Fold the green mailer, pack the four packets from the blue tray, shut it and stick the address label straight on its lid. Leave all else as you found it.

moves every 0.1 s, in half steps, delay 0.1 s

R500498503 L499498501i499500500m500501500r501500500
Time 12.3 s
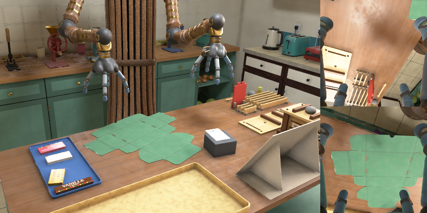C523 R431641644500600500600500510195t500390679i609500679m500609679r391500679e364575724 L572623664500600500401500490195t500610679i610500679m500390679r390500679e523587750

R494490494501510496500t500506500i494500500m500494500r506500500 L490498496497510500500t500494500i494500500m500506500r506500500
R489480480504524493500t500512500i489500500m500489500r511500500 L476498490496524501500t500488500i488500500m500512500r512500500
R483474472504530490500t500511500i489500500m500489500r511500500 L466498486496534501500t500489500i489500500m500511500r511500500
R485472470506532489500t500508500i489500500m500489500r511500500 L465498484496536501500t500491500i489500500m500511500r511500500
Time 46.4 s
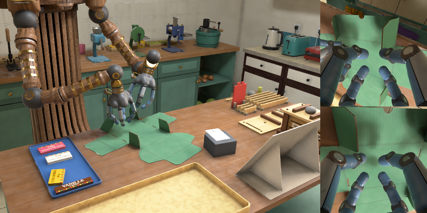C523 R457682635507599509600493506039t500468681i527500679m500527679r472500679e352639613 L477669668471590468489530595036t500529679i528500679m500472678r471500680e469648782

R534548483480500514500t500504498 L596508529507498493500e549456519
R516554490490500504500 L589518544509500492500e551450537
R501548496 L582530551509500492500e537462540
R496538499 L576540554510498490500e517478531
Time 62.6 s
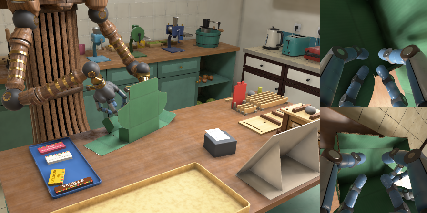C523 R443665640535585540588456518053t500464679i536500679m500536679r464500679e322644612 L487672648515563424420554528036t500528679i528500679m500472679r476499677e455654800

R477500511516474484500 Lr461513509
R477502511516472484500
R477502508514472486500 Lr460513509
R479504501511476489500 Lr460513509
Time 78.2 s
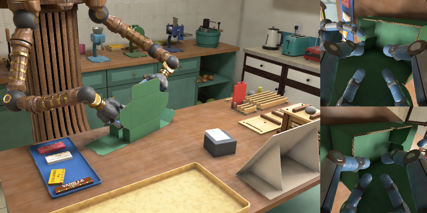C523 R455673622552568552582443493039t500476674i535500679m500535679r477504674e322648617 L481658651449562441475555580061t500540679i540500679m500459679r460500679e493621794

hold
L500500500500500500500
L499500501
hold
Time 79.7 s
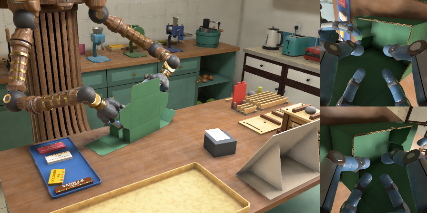C523 R455673622552568552582443493039t500476674i535500679m500535679r477504674e322648617 L485659655449563441476555580061t500540679i540500679m500459679r459500679e493620797

L535524538497502503500
L528536531496502504500
L521546524494500506500
L507554510493500507500e475532497
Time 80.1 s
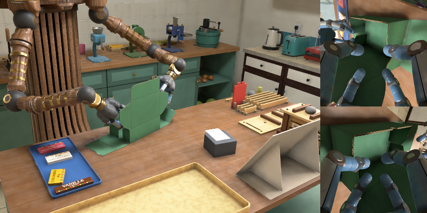C523 R455673622552568552582443493039t500476674i535500679m500535679r477504674e322648617 L493665664447559439475557578061t500540679i540500679m500459679r459500679e489624802

L496554496493500507500e477532489
L479542479496500504500e483528480
L469524466e492518477
L469508466e499508479
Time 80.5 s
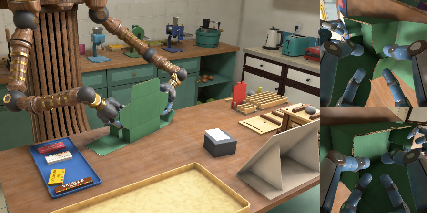C523 R455673622552568552582443493039t500476674i535500679m500535679r477504674e322648617 L492675663444553436471560575061t500540679i540500679m500459679r459500679e484631800

L479500479e501502487
L508496511e504492507
L537490543503498497500
L551480557506498494500
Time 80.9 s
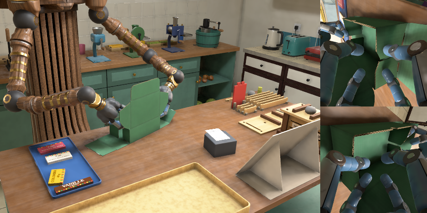C523 R455673622552568552582443493039t500476674i535500679m500535679r477504674e322648617 L489676660444553437472560575061t500540679i540500679m500459679r459500679e484632798

L549472555507500493500
L548474554509502492500e523460528
L548480554510502493500e523458526
L548488557509500494500e514470523
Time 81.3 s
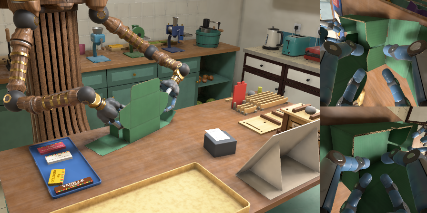C523 R455673622552568552582443493039t500476674i535500679m500535679r477504674e322648617 L500672672447559439474557578061t500540679i540500679m500459679r459500679e486626806

L549498558506500497500e507478521
L549508558503500497500e504486518
L545518551e500496511
L530542538497502503500e490514499
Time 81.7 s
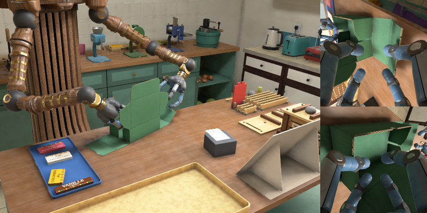C523 R455673622552568552582443493039t500476674i535500679m500535679r477504674e322648617 L511671685449563441476555580061t500540679i540500679m500459679r459500679e488620812

L514560520493502507500e483530486
L497556500490500510500e480536477
L489538489490500510500e483532477
L490518490494500506500e492518486
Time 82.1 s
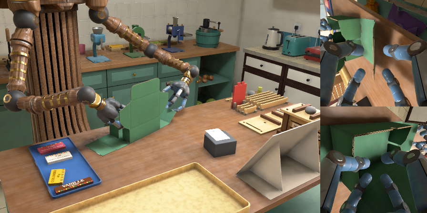C523 R455673622552568552582443493039t500476674i535500679m500535679r477504674e322648617 L515682690446557439474558577061t500540679i540500679m500459679r459500679e484626810

L496506496e497506494
Le501498499
hold
L496500499500500500500
L490502490499500501500
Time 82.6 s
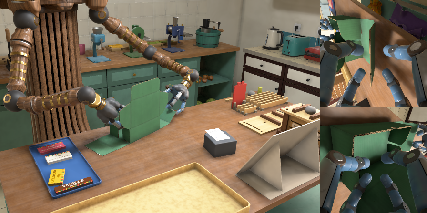C523 R455673622552568552582443493039t500476674i535500679m500535679r477504674e322648617 L514684689445554437472559576061t500540679i540500679m500459679r459500679e483628809

L482504479496500504500
L477504474
L477502474
L479500476e500502494
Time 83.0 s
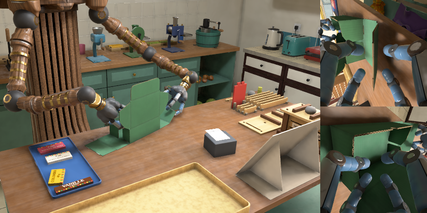C523 R455673622552568552582443493039t500476674i535500679m500535679r477504674e322648617 L511685686443552436471560574061t500540679i540500679m500459679r459500679e482631807

L477498477501500499500e501498496
L479478479504500496500e506492500
L480458477504500496500e511484506
L480448480503500497500e514482506
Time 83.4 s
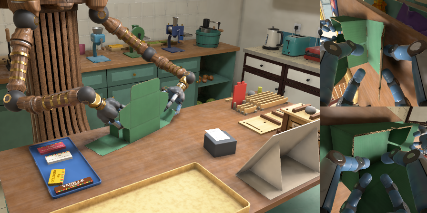C523 R455673622552568552582443493039t500476674i535500679m500535679r477504674e322648617 L507683681444554437472559575061t500540679i540500679m500459679r459500679e482630806

L480448480503500497500e513484504
L480448477e511484500
R500520506501500496500 L477452474r501499500e510488496
R500520506 L475456472e510490493
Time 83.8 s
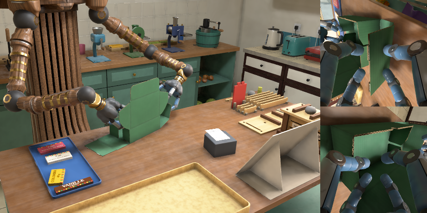C523 R455673622552568552582443493039t500476674i535500679m500535679r477504674e322648616 L503672676446556438473558577061t500540679i540500679m500459679r458501679e485626808

L472458469e510492490
L469462466r502498500e510492487
L466466463r502498500e510494484
L465472462e509498480
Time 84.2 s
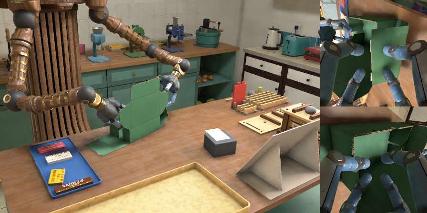C523 R455673622552568552582443493039t500476674i535500679m500535679r477504674e322648617 L497663670446556438473558577061t500540679i540500679m500459679r459501679e488624806

L463476460r501498500e509500477
L461484457e509498475
L461490457500500500500
L459494456503500497500r499501500
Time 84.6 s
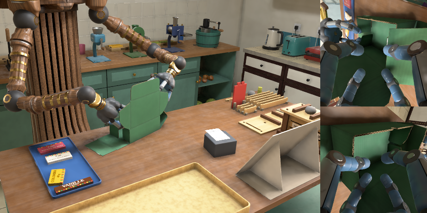C523 R455673622552568551582443493039t500476674i535500679m500535679r477504674e322648617 L490658661445556438473558577061t500540679i540500679m500459679r460499679e490623802

L459498456506500494500
L462502456509500492500e523480463
L466506460510498490500e524476465
L477504474
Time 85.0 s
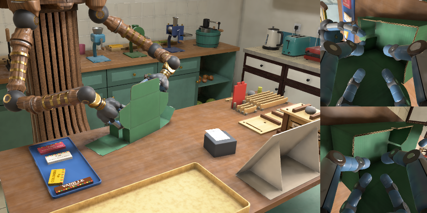C523 R455673622552568551582443493039t500476674i535500679m500535679r477504674e322648617 L481658652447561441475556579061t500540679i540500679m500459679r459499679e493620794

hold
hold
hold
L520496526499500501500
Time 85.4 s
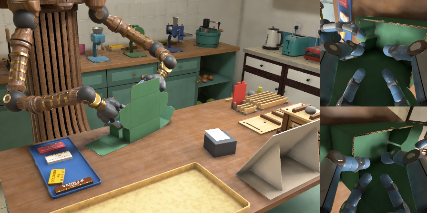C523 R455673622552568551582443493039t500476674i535500679m500535679r477504674e322648617 L479659649449564442476554581061t500540679i540500679m500459679r459500679e495619792

R500518503501498496500 L541490552496500504500
R500518503500500494500 L554490565493500504500e484506549
R500518503500500492500 L554496562493502504500e487504544
L552500561494502506500e486506537
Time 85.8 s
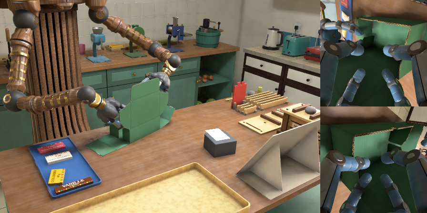C523 R455673622552568551582443494039t500476674i535500679m500535679r476503674e322648617 L486657658448561440475556579061t500540679i540500679m500459679r459500679e492620800

R501520501500498494500 L552504558494500506500e483510531
L552512558494500506500e483510528
L552518558496500507500e486510523
L551522557497502506500e489506517
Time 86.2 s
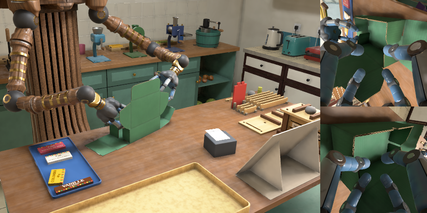C523 R455673622553568550581441495039t500476674i535500679m500535679r475503675e321648617 L498658671446556437473559576061t500540679i540500679m500459679r459500679e488622808

L549524555497502503500e493500516
L547530552
L541538547
L521554524
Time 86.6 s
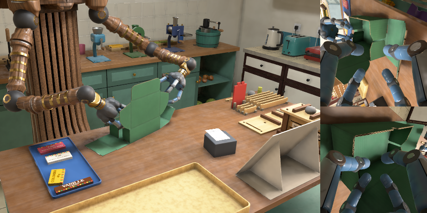C523 R455673622553568550581441494039t500476674i535500679m500535679r475503675e321648617 L510665685444552436471560574061t500540679i540500679m500459679r459500679e485624812

L497568497e492520483
L476570473e490524476
L468560462e489524475
L468544465
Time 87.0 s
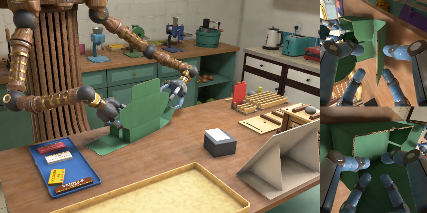C523 R455673622553568550581442495039t500476674i535500679m500535679r475503675e321648617 L510677685443552436471560574061t500540679i540500679m500459679r459500679e483628809

L476528473
L486514486
hold
hold
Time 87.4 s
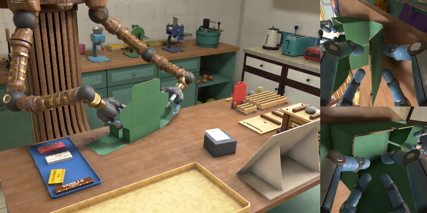C523 R455673622553568550581442494039t500476674i535500679m500535679r476503675e321648617 L505684679444553436472560575061t500540679i540500679m500459679r459500679e481632805

hold
L490486490503500497500
L482472482507498493500
L479466479516498487500
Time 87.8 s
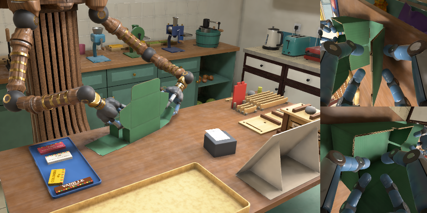C523 R455673622553568550581442495039t500476674i535500679m500535679r476503675e321648617 L504682678445554437472559576061t500540679i540500679m500459679r459500679e482630806

L479464479521500482500e541448504
L479466476524500479500
L477470477524500479500t500501500
L479474476524500479500
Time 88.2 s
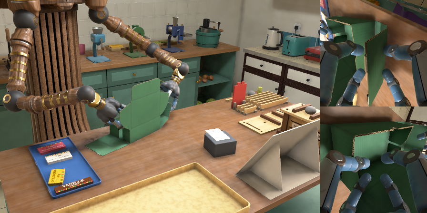C523 R455673622553568550581442495039t500476674i535500679m500535679r475503675e321648617 L500676674453569445478551583061t500540679i540500679m500459679r459500679e489621807

L477478474524502479500
L476478473524502479500
L476482473524500479500r501499500e543440449
L479486479520500483500t500499500r502499499e534450452
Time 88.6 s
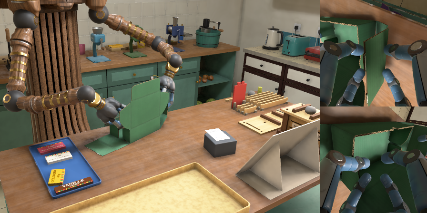C523 R455673622553568550581442495039t500476674i535500679m500535679r475503675e321648617 L496672670465585460486538592062t500541679i540500679m500459679r458501679e499609800

L483490483513500487500e521466462
L490496490506500494500
Lr502499499
hold
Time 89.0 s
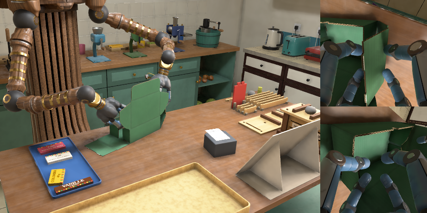C523 R455673622553568550581441495039t500476674i535500679m500535679r475503675e321648617 L493670667474591469489529595062t500541679i540500679m500459679r459500679e504601792

Lr502499500
Lr502499500
R501520501501500493500
R501518501500500492500
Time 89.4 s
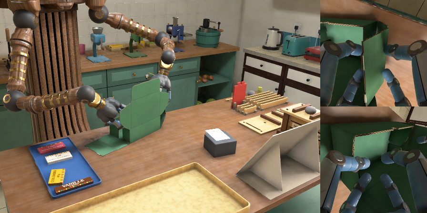C523 R455673622553568550581441495039t500476674i535500679m500535679r475503675e321648617 L493670667473591469489529595061t500541679i540500679m500459679r459500679e504601792

L494498494503502497500
R501520501500498492500 L492496491506502494500
L490496490509500494500
L492496489509500494500
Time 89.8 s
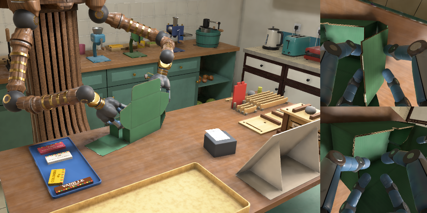C523 R455673622554568549580440495039t500476674i535500679m500535679r474503675e321649618 L492669666476593473490526596061t500541679i540500679m500459679r459500679e506599789

L492498489507500493500r503499499
L490498490507500493500
L490496490507500493500
L489498489507500493500
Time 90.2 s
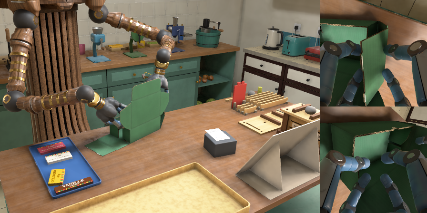C523 R455673622554568549580440495039t500476674i535500679m500535679r474503675e321649618 L491669664480595477491521597061t500541679i540500679m500459679r459500679e507596784

L490498490510500493500
L490498490509500494500
L490498487507500493500
L490500490507502493500e507480467
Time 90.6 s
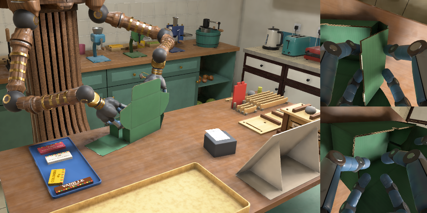C523 R455673622554568549580440495039t500476674i535500679m500535679r474503675e321649618 L489669662485597483492516598061t500541679i540500679m500459679r460500679e508593778

L492500491506500494500
L494500494503500497500
hold
Lr501499500
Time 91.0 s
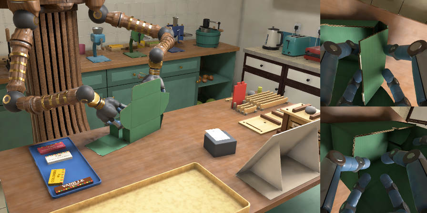C523 R455673622554568549580440495039t500476674i535500679m500535679r474503675e321649618 L488668661489598486492513599061t500541679i540500679m500459679r460500678e509590773

hold
L496500496504500499500
L487498484511500492500
L477500474517500486500r501499500
L475502472517500483500
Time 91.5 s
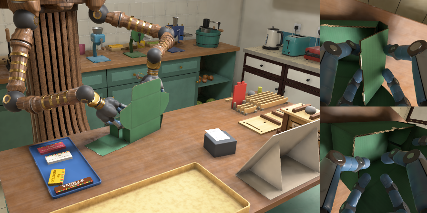C523 R455673622554568549580440495039t500476674i535500679m500535679r474503675e321649618 L487668659493599492493508599061t500541679i540500679m500459679r460500679e510588769

L477502474516502484500r500498500
L483502480514502489500
L492498491506500497500
L508484509487500510500
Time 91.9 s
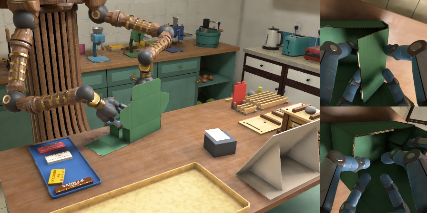C523 R455673622554568549580440495039t500476674i535500679m500535679r474503675e321649618 L483669655502600503493498600061t500541679i540500679m500459679r459500679e509584752

L525472526476500521500e512514600
L530472535472500525500
L530476533470500527500
L528480531470500527500r500500501
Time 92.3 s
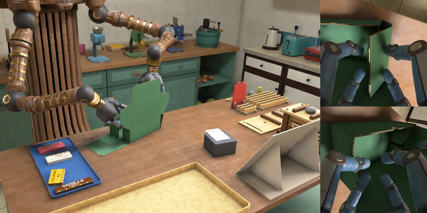C523 R455673622554568549580440495039t500476674i535500679m500535679r474503675e321649618 L487663660488598486492513599061t500541679i540500679m500459679r459499679e510587769

L530482533472500525500
L531486534472500525500r500501500
L530490535472500525500
L531492537472500525500e463554573
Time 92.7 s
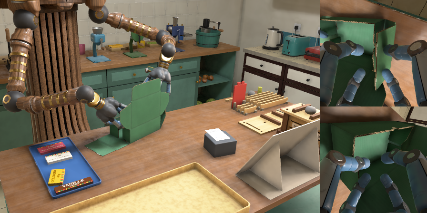C523 R455673622554568549580440495039t500476674i535500679m500535679r474503675e321649618 L494659666470589465488533594061t500541679i540500679m500459679r459499679e505598792

L534496540472500525500
L539502543472500525500
L542510548473500524500
L548520554474500525500
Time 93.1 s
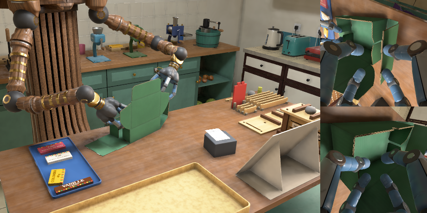C523 R455673622554568549580440495039t500476674i535500679m500535679r474503675e321649618 L501658675455572447480550585061t500541679i540500679m500459679r459500679e496611807

L549532555477500523500e460548520
L547546552483500517500
L537560540487500513500
L516578516490500510500
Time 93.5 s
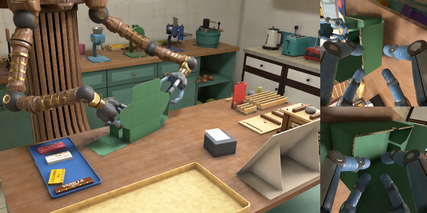C523 R455673622554568549580440495039t500476674i535500679m500535679r474503675e321649618 L511666687445555437472559576061t500541679i540500679m500459679r459500679e486622813

L494576491494500506500e483534472
L482552476e494518477
L480524474501500499500
L486508486
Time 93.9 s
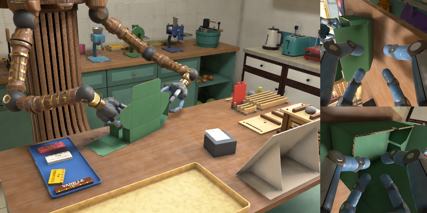C523 R455673622554568549580440495039t500476674i535500679m500535679r474503675e321649618 L510679684443549435470561573061t500541679i540500679m500459679r459500679e482630807

hold
hold
L499500499
hold
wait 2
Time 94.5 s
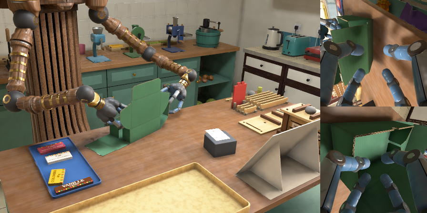C523 R455673622554568549580440495039t500476674i535500679m500535679r474503675e321649618 L510679684443550435470561573061t500541679i540500679m500459679r459500679e482630807

L499498496
hold
L499500499
hold
L497500497t500498500i498500500m500502500r502500500
L484500482t500493500i492500500m500508500r508500500
L468502465t500488500i488500500m500512500r513500500
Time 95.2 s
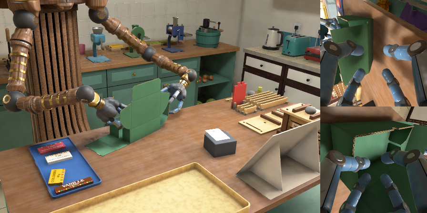C523 R455673622554568549580440495039t500476674i535500679m500535679r474503675e321649618 L510679684443550435470561573060t500540679i540500679m500460679r459500679e482631807

L459498456t500494498i491500497m500509497r509500497e499508484
L459494453t500499500i498500500m500502500r502500500e501504484
L459490453t500497500i497500500m500503500r503500500e501504484
L458488455t500488495i485500493m500515493r516500493e500506483
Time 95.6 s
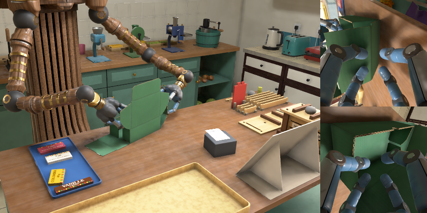C523 R455673622554568549580440495039t500476674i535500679m500535679r474503675e321649618 L502679675443550435470561573041t500531678i529500677m500470677r470500678e481632804

L458484455503500497500t500477488i468500482m500532482r533500481e507498484
L459482456509500492500t500475485i464500476m500536476r537500476
L463482460517500486500t500487493i482500489m500518489r518500489
L470484467523500480500t500514509i519499511m500482511r481499511
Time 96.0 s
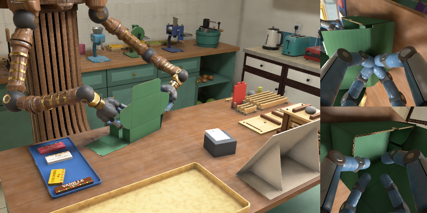C523 R455673622554568549580440495039t500476674i535500679m500535679r474503675e321649618 L493676665444554437472560575003t500513670i509501668m500490668r491501668e483631801

L479486476524500476500t500515509m501481511r480499511
L486492486527500476500e552436476
L486500486527500476500i515499508m500484508e551434466
L486506486528500475500t500501500i515499507m499485507r498499501
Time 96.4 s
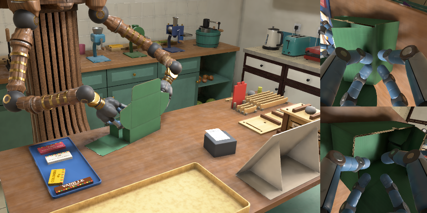C523 R455673622554568549580440495039t500476674i535500679m500535679r474503675e321649618 L490673661455573448480548585025t500527679i518501673m500482674r474501678e493619797

L486512489528500475500i514499507m499488506
L490512490528500475500i510501505m499493503
L493512493528500475500m498496502
L494518494530500476500i502503501m497499501
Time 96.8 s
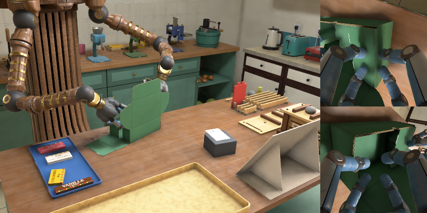C523 R455673622554568549580440495039t500476674i535500679m500535679r474503675e321649618 L488674659470589465488533594041t500528679i533498681m502467681r472500679e502607787

L494520494526500480500i500503500m496500500e520458432
L496516496520500483500i498503499m496502499
L499510499511500489500i497503499m496504499
Li496502498m497504499
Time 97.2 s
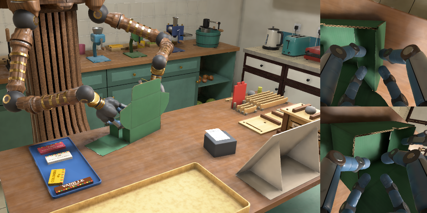C523 R455673622554568549580440495039t500476674i535500679m500535679r474503676e321649618 L487677658484597481492518598041t500528679i534500681m501467681r472500679e507598775

L500506503503500500500i495502498m497504499
Li494501498m498505498r501500500
Li494501498m498506498
Li494501497m498507497
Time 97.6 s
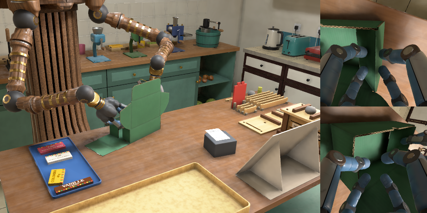C523 R455673622554568549580440495039t500476674i535500679m500535679r473503676e321649618 L487677658485597482492517598040t500528679i532500680m499468681r472500679e507597773

Li493501497m499507497
Lm499508496
Li494501498
L503504503t500499500m499507497r501500499
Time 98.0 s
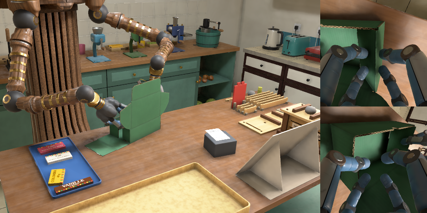C523 R455673622554568549580440495039t500476674i535500679m500535679r473503676e321649618 L487677658485597482492516598038t500528679i529500679m500471679r472500679e507597773

Li494501498
Lt500499501m499506498
hold
hold
